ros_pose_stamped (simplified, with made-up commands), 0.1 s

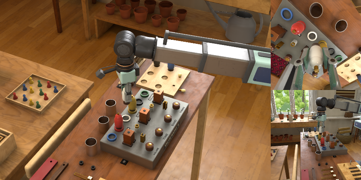R 718 272 164, 0 0 -100, 71 -71 0, 30. Base. Camera 132 1300 1204, 36 -67 -65, -89 -46 -1
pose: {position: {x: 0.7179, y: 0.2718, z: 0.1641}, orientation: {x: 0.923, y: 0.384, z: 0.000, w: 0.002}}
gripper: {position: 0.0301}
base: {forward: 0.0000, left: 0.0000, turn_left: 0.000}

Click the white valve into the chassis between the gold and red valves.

pose: {position: {x: 0.7146, y: 0.2874, z: 0.1202}, orientation: {x: 0.923, y: 0.384, z: 0.001, w: 0.000}}
gripper: {position: 0.0004}
